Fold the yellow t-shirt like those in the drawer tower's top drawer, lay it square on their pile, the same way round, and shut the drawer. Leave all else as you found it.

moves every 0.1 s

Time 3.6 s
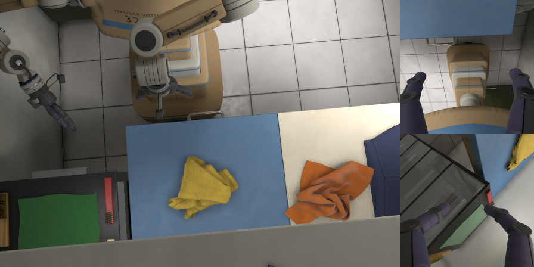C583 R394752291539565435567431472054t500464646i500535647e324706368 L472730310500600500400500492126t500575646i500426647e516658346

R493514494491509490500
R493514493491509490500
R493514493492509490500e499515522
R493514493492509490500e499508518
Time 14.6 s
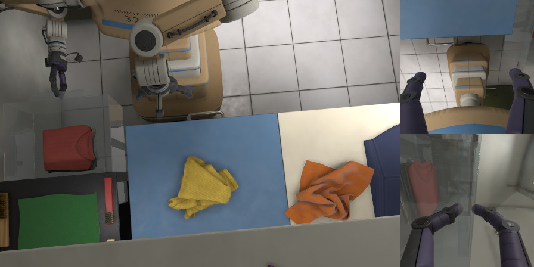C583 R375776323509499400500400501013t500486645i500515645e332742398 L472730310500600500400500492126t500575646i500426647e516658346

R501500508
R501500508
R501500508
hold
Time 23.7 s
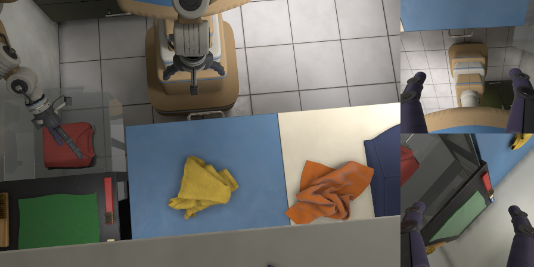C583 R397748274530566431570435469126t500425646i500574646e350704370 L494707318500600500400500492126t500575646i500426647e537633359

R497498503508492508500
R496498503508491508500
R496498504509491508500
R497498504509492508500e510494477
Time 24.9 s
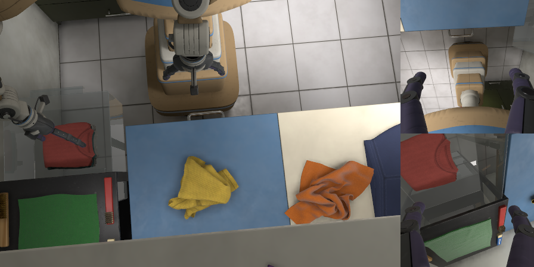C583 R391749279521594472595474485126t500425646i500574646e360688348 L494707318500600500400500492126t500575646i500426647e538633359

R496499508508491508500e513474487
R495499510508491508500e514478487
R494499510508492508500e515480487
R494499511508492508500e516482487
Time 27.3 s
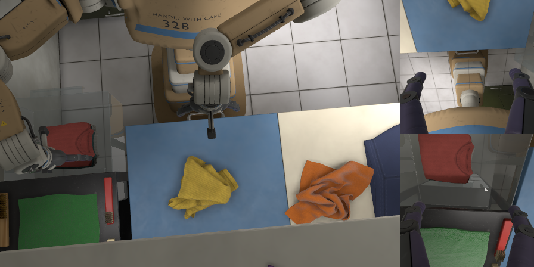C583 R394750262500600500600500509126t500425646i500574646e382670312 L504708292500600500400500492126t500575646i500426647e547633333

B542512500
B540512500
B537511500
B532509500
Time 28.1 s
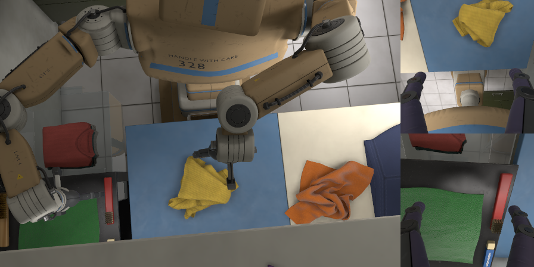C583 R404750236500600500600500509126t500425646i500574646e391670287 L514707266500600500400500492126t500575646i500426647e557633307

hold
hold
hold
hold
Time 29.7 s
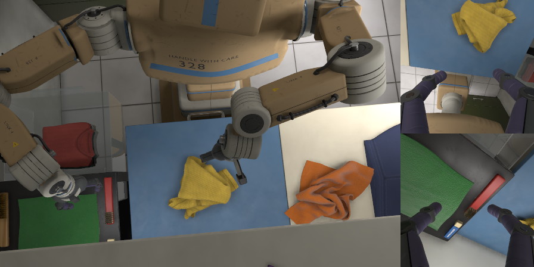C583 R413743237503597475581512558069t500453646i500538647e381669298 L513717268492600498406491467069t500547646i500461647e568638298

R511495504494486500500t500508500i500495500 L501509503500493503500t500492500i500505500
R511496503493485500500t500508500i500495500 L501508503500493503500t500492500i500505500
R510497503493485501500t500511500 L500508503499493503500t500489500
R511497503493485501500t500502499i500494499 L500509503499493503500t500497499i500507498
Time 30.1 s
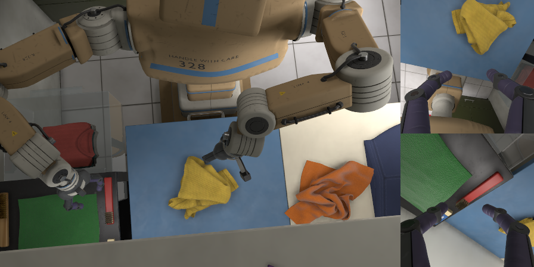C583 R417742238509594466566520572051t500463646i500531647e378671302 L513721268488599496411487457051t500537647i500469647e572641295

R512497504493486500500t500511498i500482495 L500509502500493502500t500487497i500522494
R512497503493486500500t500505499i500494499 L500509502500493502500t500495499i500507499
R511498503493485500500t500514497i500486496 L500509503499493503500t500485497i500515496
R511498503493485501500t500499501i500510502e496502507 L500508503499494503500t500502502i500488503
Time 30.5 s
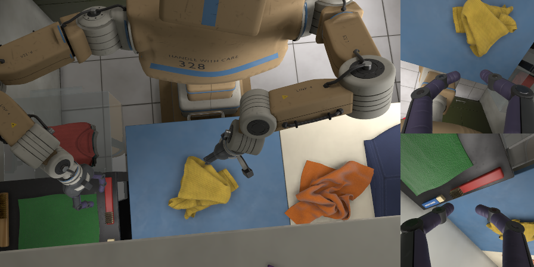C583 R422742238516590459549528583030t500473645i500520644e375674306 L513726269485599494416484448027t500526645i500482644e575644293

R512498503493486501500 L501508502500494503500
R513498503493486500500 L501509502500493503500t500507502
R512499503493485500500 L500510502500492503500
R512498503493485501500 L500509502499493502500
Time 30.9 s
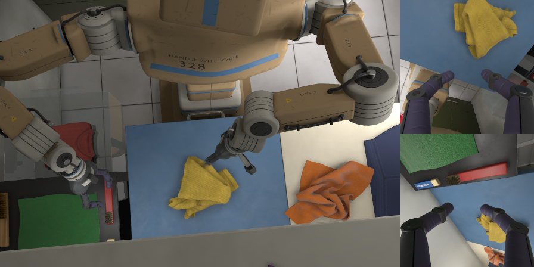C583 R427742239525586455529538588042t500470646i500529646e373675309 L512730269481598492423480439042t500530646i500471647e577647290

R513498503493486501500 L500509502499493502500
R513498503493486500500 L500509502500493503500
R513499503493485500500 L500509502500493503500
R513500503494485500500 L500509502499493502500
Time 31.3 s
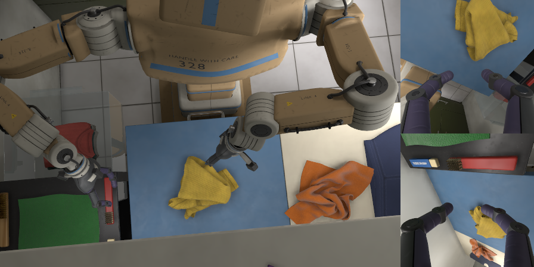C583 R433741239534581453509547588043t500470646i500529646e371678311 L512735269479597490430478432043t500530646i500471647e578651288

R514501503493485501500 L500510502499493502500
R514502502493485501500 L500510502499493503500
R514503502493486500500 L499509502499493503500
R515504503493486500500 L499510502500493503500
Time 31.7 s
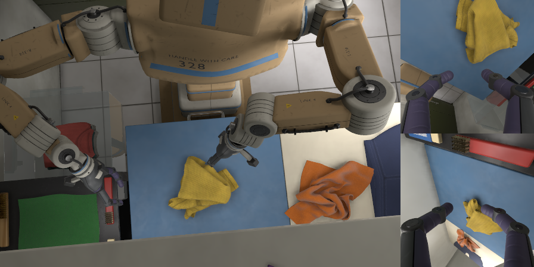C583 R439743240543577453490556582043t500470646i500529646e371680312 L511739269476596486439474425043t500530646i500471647e579654286

R516504503493485500500 L499510501500493503500
R516504502493485501500 L500510501500493502500
R516506503493485501500 L500510502499493502500
R517507503493486500500 L499511502499493503500
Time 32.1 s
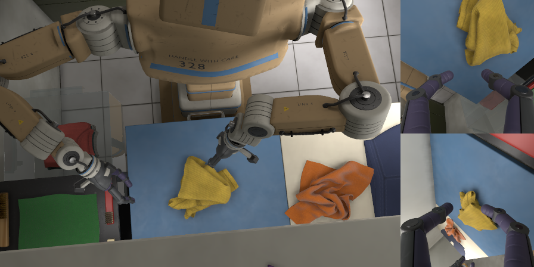C583 R446746241552573457471563572043t500470646i500529646e371682310 L510744269475595483448472419043t500530646i500471647e579658285

R517507502493486500500 L498510501499494503500
R517508502493485500500 L498510501500494503500
R518509503493485500500e507500488 L498510502500493503500
R518509503493486501500e506499487 L498510502499493502500
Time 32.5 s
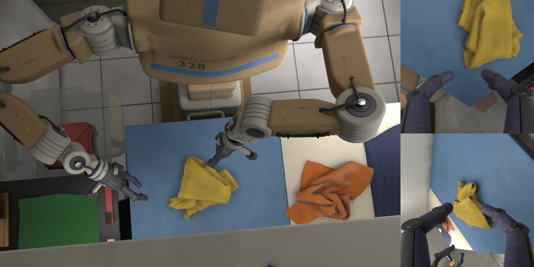C583 R453750241561569462457570557043t500470646i500530646e373683306 L509749269472594481458470414043t500530646i500471647e578662283

R518508503493486501500 L499511502499493502500
R518509502493486500500 L499511501499493503500
R519510502493485500500 L498511501499493503500
R519511502493486501500 L498510501500493503500
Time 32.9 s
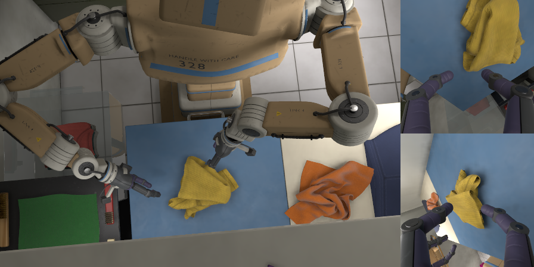C583 R461754242568566469445574538043t500470646i500530646e377685300 L508755269471593476468468411043t500530646i500471647e576666281

R518510503493487501500 L498509502500494502500
R516508503494489500500 L499508502499495502500
R512506502496492500500 L499506501499496501500
R508504501497494500500 L500504501500497501500
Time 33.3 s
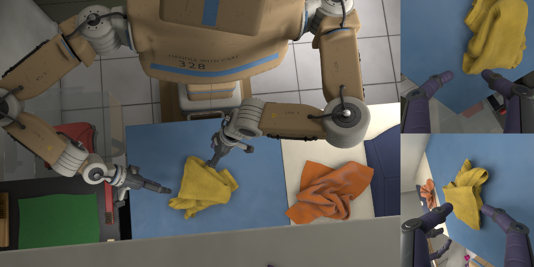C583 R468759242572565475439576522043t500470646i500530646e381687294 L507759269471592474476467409043t500530646i500471647e575670280

hold
R502499502
hold
hold
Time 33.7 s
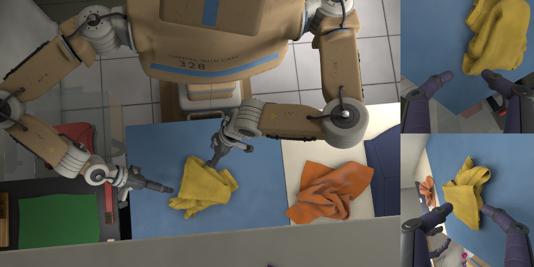C583 R469759242573564476439577520043t500470646i500530646e381687294 L507759269471592474478467408043t500530646i500471647e575670280

hold
hold
L501498501
L502498502
L502498502
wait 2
L499503501502501500500t500495500i500504500
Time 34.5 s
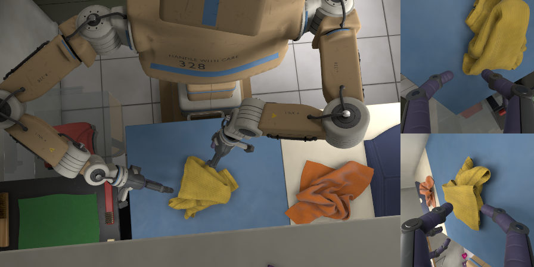C583 R469759242573564476439577520043t500470646i500530646e381687294 L507759269471592474478467408043t500530646i500471647e575670280

L498509500506504501500t500491498i500512497
L497514499509506501500t500496500i500504500
L496516499510508502500t500489497i500516496
L494517499512508502500t500502501i500497501
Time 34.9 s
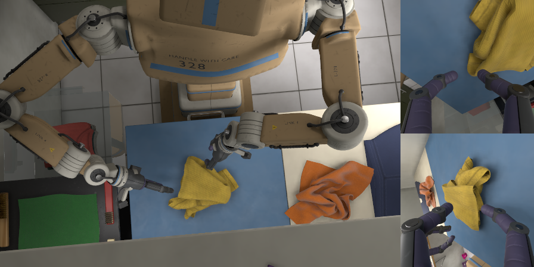C583 R469759242573564476439577520043t500470646i500530646e381687294 L505765269468594488470478407027t500523645i500479645e577676279

L494517499512508501500i500496501
L494518499512508501500
L494517498511508502500
L494516496509507502500
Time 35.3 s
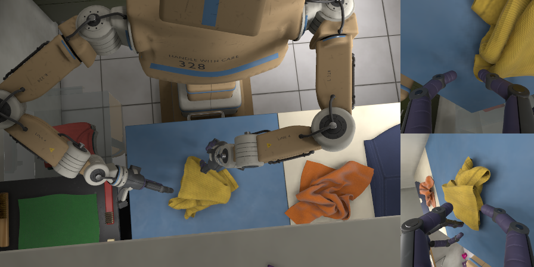C583 R469759242573564476439577520043t500470646i500530646e381687294 L502773268466594509459494409033t500525646i500476646e573684278

L493515494507505501500
L493511492504503500500
L495506490501501500500
R501498501 L496502490
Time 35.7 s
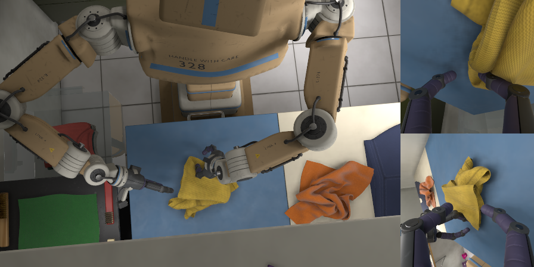C583 R469759242573564476439577520043t500470646i500530646e381687294 L499779265467593518454501411033t500525646i500475646e566688279

L497500493
L499499497
hold
L501498501
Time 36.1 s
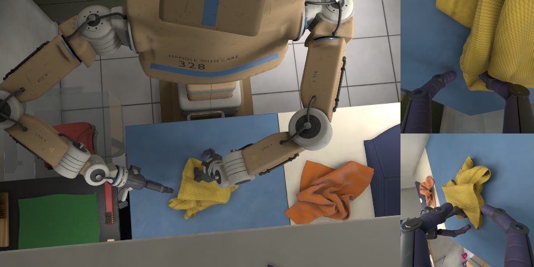C583 R469759242573564476439577520043t500470646i500530646e381687294 L498779262466593517455500411033t500525646i500475646e563689280

hold
L501499501
L501500501
L501501502
L501502502
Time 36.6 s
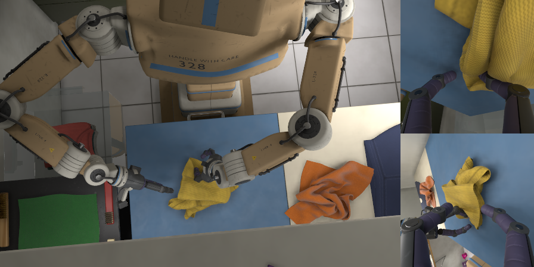C583 R469759242573564476439577520043t500470646i500530646e381687294 L498780262466593517455500411033t500525646i500475646e563689280

L501502501
L501502501
L501503502
L501498501
hold
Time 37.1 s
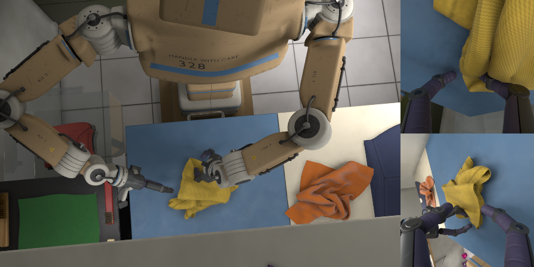C583 R469759242573564476439577520043t500470646i500530646e381687294 L498780262466593517455500411033t500525646i500475646e563689280

Lt500501500
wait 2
L501499502
hold
L502500502
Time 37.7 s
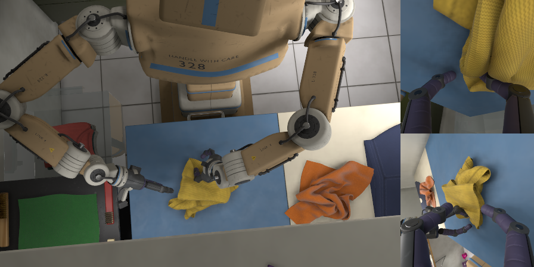C583 R469759242573564476439577520043t500470646i500530646e381687294 L498780262466593517455500411034t500526646i500475646e563689280

L502501501
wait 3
Lt500499500i500502500
L501501502t500487496i500519494
Lt500476491i500534485
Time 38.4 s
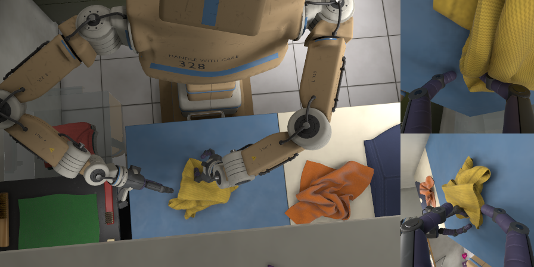C583 R469759242573564476439577520043t500470646i500530646e381687294 L498780262466593517455500411028t500523645i500479646e563690280

Lt500472488i500538480
L501499501t500484494i500521490
L501499501t500493499i500509498
L501500501t500499501i500501502
L501501502t500504503i500494504
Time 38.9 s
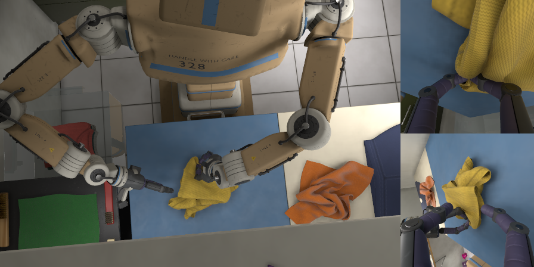C583 R469759242573564476439577520043t500470646i500530646e381687294 L498781262466593517455500411000t500510643i500494642e563690280

Li500494504
Lt500503502
Lt500503502
Lt500505502i500496501
L501501502t500508503i500492502
Lt500509503i500491503
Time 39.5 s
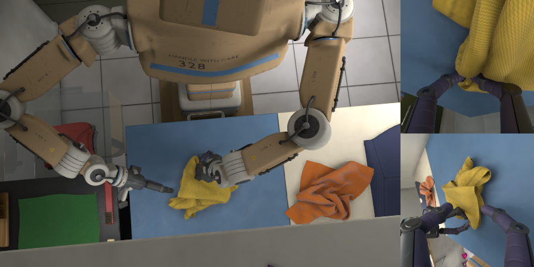C583 R469759242573564476439577520043t500470646i500530646e381687294 L498780262466593517455500411008t500512644i500488645e563690280

Lt500509503i500491503
L501501501t500509503i500492503
L502501501t500506503
L502501502t500506502
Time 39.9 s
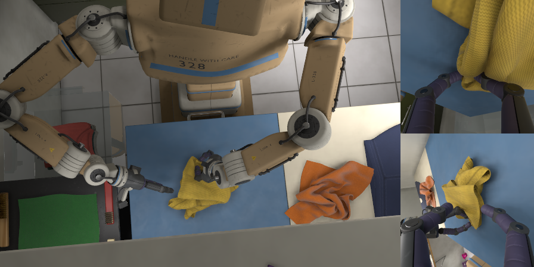C583 R469759242573564476439577520043t500470646i500530646e381687294 L498780262466593517455500411016t500517645i500484646e563690280

Lt500502501i500499501
Lt500489496i500517493
L501501502t500479491i500530485
L501500502t500475487i500535479
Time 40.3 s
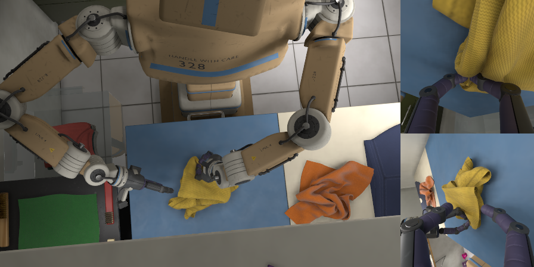C583 R469759242573564476439577520043t500470646i500530646e381687294 L498781262466593517455500411000t500510643i500494642e563690280

Lt500485493i500522488
L501500501t500484492i500523487
Lt500490496i500515493
L501500502i500514494
Lt500487495i500518491
L501501501t500484492i500523487
Lt500480489i500527483
L501501502t500478487i500531479
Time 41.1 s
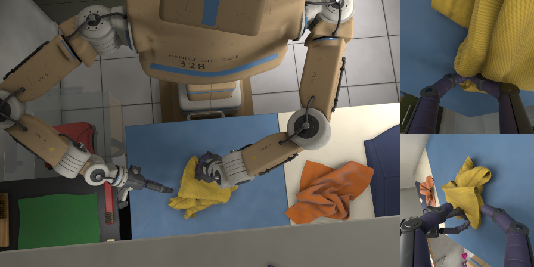C583 R469759242573564476439577520043t500470646i500530646e381687294 L498781262466593517455500411000t500509643i500494643e563690280

Lt500475485i500535476
Li500535475
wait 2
L502495507
L503490512
L504483514t500477486i500532478
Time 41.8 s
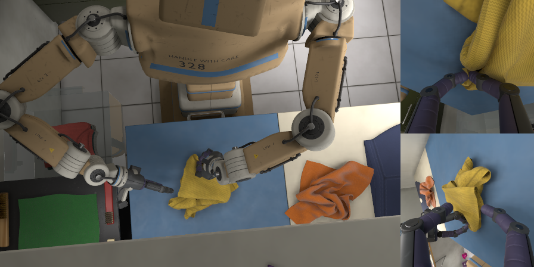C583 R469759242573564476439577520043t500470646i500530646e381687294 L498778265466593517455500411000t500509643i500495643e565689279

L506478514t500482491i500525485
L507475512t500488494i500518491
L509475509t500487494
L510474507t500484492i500523487
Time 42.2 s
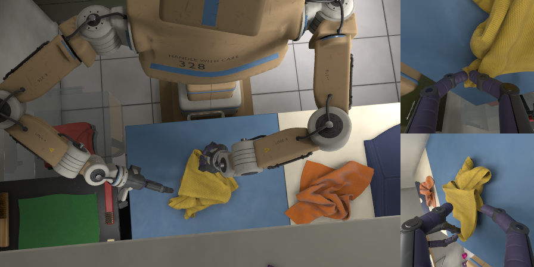C583 R469759242573564476439577520043t500470646i500530646e381687294 L501768269466593516455499411000t500509644i500494643e572682279

L512473506t500481490i500527484
L513473506t500478487i500531480
L514473506t500475485i500534476
L514473505t500473483i500535474
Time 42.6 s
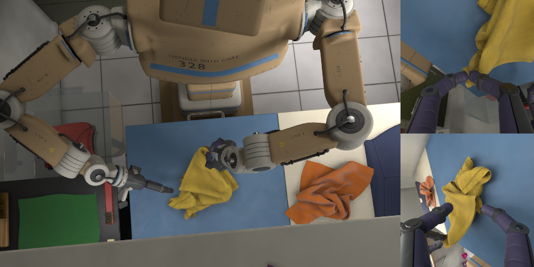C583 R469759242573564476439577520043t500470646i500530646e381687294 L507756271466593516455499411000t500509644i500495643e579675279

L514473504500499500500
L514474503499495500500
L514474502497491500500t500476486i500532478
L514474501496489500500t500477487i500531480
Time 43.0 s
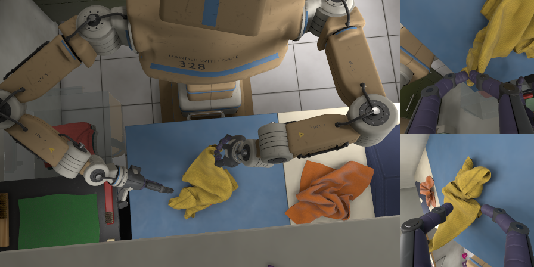C583 R469759242573564476439577520043t500470646i500530646e381687294 L513745271465593510464496407000t500509644i500495643e587668281

L514475501496489500500t500482491i500524486
L514475500496489500500t500488495i500516492
L515474499496488500500t500489495i500515493e516483510
L515474498496488500500e514482511
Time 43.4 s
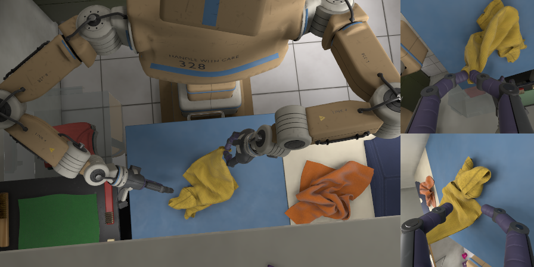C583 R469759242573564476439577520043t500470646i500530646e381687294 L518735270464593498481490402000t500510644i500495644e595661285

L514475498496489500500t500486494i500518491
L513478498497490500500t500488494i500516492
L512481497498492500500
L510485498498493500500
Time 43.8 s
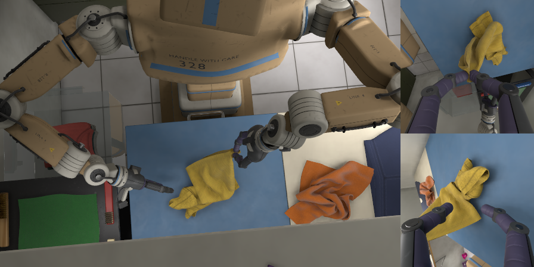C583 R469759242573564476439577520043t500470646i500530646e381687294 L524726268465593488495485401000t500510645i500494644e600655290

L506489499498496500500
L504493500499498500500
hold
L501499501
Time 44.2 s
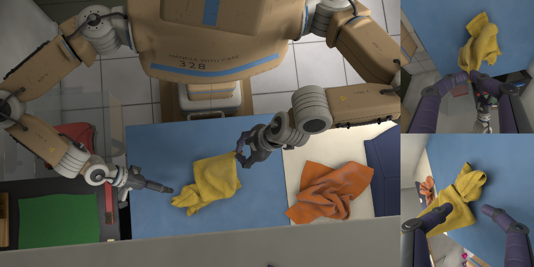C583 R469759242573564476439577520043t500470646i500530646e381687294 L525724268465593486498484401000t500510645i500494644e602654291

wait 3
L501499502
hold
L501499502
hold
hold
L501493501499499500500
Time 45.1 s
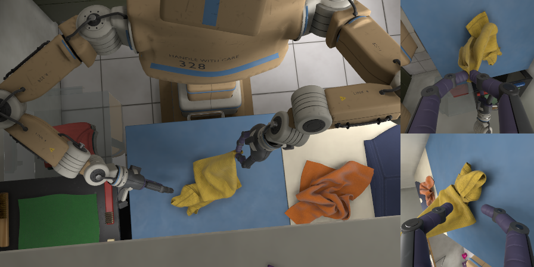C583 R469759242573564476439577520043t500470646i500530646e381687294 L525724268465593486498484401000t500510645i500494644e602654291

L501486501498498500500
L501480501496497500500
L501475501495496500500
L501473501495496500500
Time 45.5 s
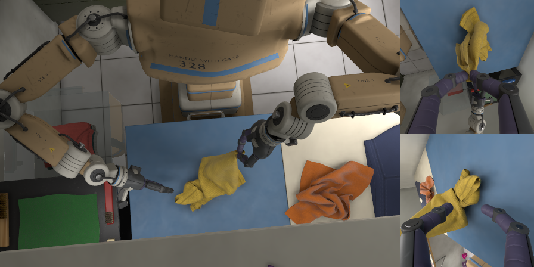C583 R469759242573564476439577520043t500470646i500530646e381687294 L525715267466592478503478402000t500510645i500494644e601649294

L501473501496496500500
L501473501496496500500
L501474501495496500500
L500476501495496500500e497486511
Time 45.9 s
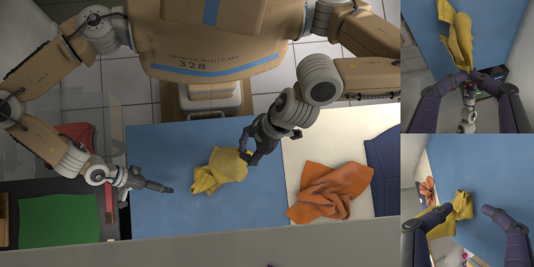C583 R469759242573564476439577520043t500470646i500530646e381687294 L525704267467590470509472404000t500510645i500494644e601643298

L501479500496497501500e497488510
L501484501497498501500
L501489501498498500500
L501494501
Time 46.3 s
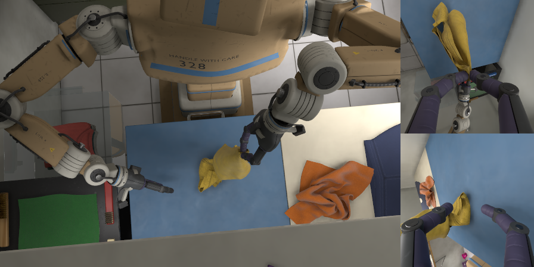C583 R469759242573564476439577520043t500470646i500530646e381687294 L525698267468588466512468406000t500510645i500494644e600638302

hold
hold
hold
hold
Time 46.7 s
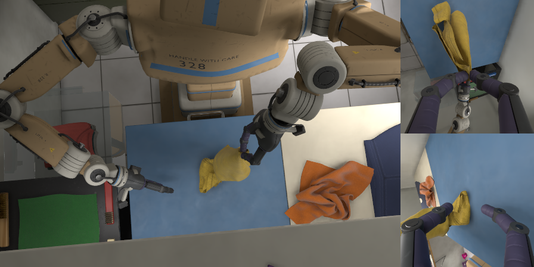C583 R469759242573564476439577520043t500470646i500530646e381687294 L525698267468588466512468406000t500510645i500494644e600638302

hold
hold
hold
hold
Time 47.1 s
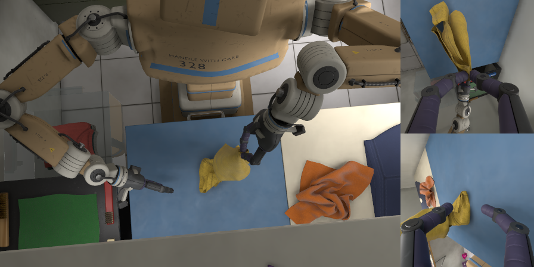C583 R469759242573564476439577520043t500470646i500530646e381687294 L525698267468588466512468406000t500510645i500494644e600638302

hold
hold
hold
hold
L501498502
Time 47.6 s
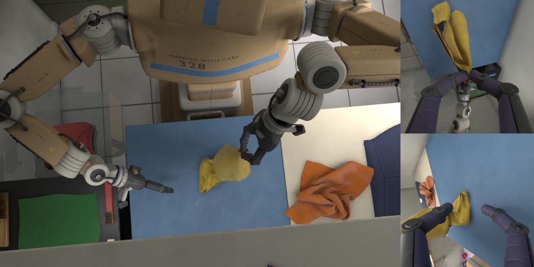C583 R469759242573564476439577520043t500470646i500530646e381687294 L525698267468588466512468406000t500510645i500494644e600638302

R501495501e500501500 L501495501e500500497
R501490501e499500502 L501490501e499498494
R501484501e499495502 L501485502e499493493
R500479501e499491502 L501480502e499489493
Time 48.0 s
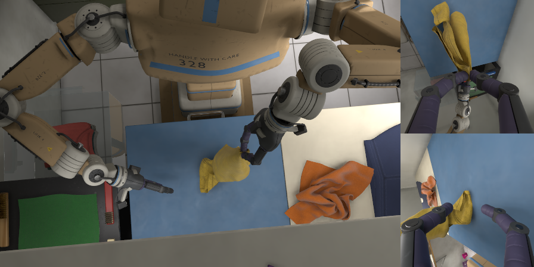C583 R469755242573564476439577520043t500470646i500530646e381686295 L525694267468588466512468406000t500510645i500494644e599636301

R501475502e499487503 L501475502e498485495
R501474502e500486502 L501474501e498484496
R501476501e500485501 L501476501e498484496
R501479501e501485500 L501479501e499484496
